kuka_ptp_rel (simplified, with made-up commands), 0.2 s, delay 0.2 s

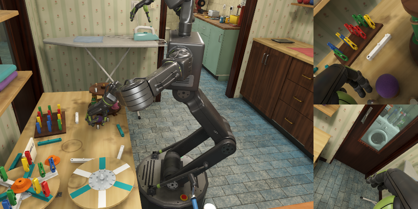R joints 46 110 3 114 113 -92 24, 286 -400 1208, 0 0 -100, 100 0 0, 96, tips 15 -12 123, 21 106 124, 4 106 125, -13 107 122, -28 104 102. L joints 85 65 -113 129 31 -64 88, 414 246 811, 0 0 -100, -100 -8 0, 29, tips 14 -24 124, 24 -69 125, 6 -69 125, -10 -40 66, -21 -39 60. Torso joints 372. Base. Camera 106 1141 1437, 2 -87 -49, -100 -6 5

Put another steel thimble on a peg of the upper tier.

R: PTP_REL {A1 0.45, A2 -0.24, A3 -0.43, A4 0.27, A5 -0.21, A6 -0.04, A7 0.13}
L: PTP_REL {A1 -0.68, A2 -0.13, A3 -0.10, A4 -0.36, A5 -0.77, A6 0.31, A7 0.36}
L: GRIP(15.4)
L: SET_thumb({thumb_x -0.2, thumb_y -2.8, thumb_z 0.0})
L: SET_index({index_x 0.6, index_y 5.0, index_z 0.4})
L: SET_middle({middle_x 0.0, middle_y 5.0, middle_z -0.1})
L: SET_ring({ring_x 0.1, ring_y 1.0, ring_z 0.2})
L: SET_little({little_x -0.3, little_y -1.1, little_z -0.1})
SET_torso({t1 1.5})
